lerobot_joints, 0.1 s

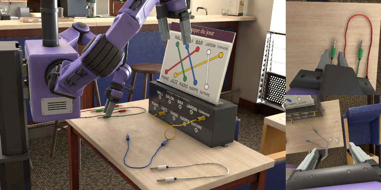R joints 161 65 67 95 49 157 -51, 398 -366 481, 25 3 -97, 25 -97 4, 94. L joints 117 55 42 124 83 84 32, 329 223 31, -34 0 -94, -2 100 0, 30. Torso joints 733. Base. Camera -89 -1396 644, 33 90 -30, 94 -34 3
{"right_j1.pos": 160.6, "right_j2.pos": 65.4, "right_j3.pos": 67.1, "right_j4.pos": 94.7, "right_j5.pos": 49.2, "right_j6.pos": 156.8, "right_j7.pos": -50.9, "right_grip.pos": 100, "left_j1.pos": 116.5, "left_j2.pos": 55.0, "left_j3.pos": 42.5, "left_j4.pos": 124.4, "left_j5.pos": 83.2, "left_j6.pos": 84.3, "left_j7.pos": 32.2, "left_grip.pos": 32, "t1.pos": 732.5, "forward.pos": 0.0, "left.pos": 0.0, "turn_left.pos": 0.0}

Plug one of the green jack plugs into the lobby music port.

{"right_j1.pos": 160.6, "right_j2.pos": 65.5, "right_j3.pos": 67.0, "right_j4.pos": 94.8, "right_j5.pos": 49.2, "right_j6.pos": 156.9, "right_j7.pos": -50.9, "right_grip.pos": 100, "left_j1.pos": 114.1, "left_j2.pos": 54.4, "left_j3.pos": 42.3, "left_j4.pos": 123.3, "left_j5.pos": 82.7, "left_j6.pos": 82.0, "left_j7.pos": 33.8, "left_grip.pos": 32, "t1.pos": 732.5, "forward.pos": 0.0, "left.pos": 0.0, "turn_left.pos": 0.0}
